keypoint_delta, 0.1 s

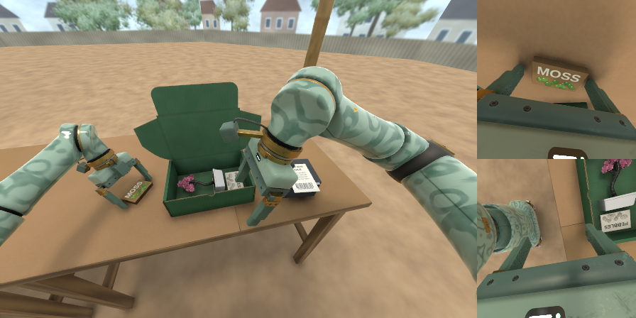R 17 285 197, -36 93 -8, -22 0 98, 98. L -345 436 328, 34 94 -9, 24 0 97, 110. Base. Head -12 42. Camera 1172, 0 67 74, 100 0 0

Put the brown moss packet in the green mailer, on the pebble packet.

L502506500499501496501501504 B500500500
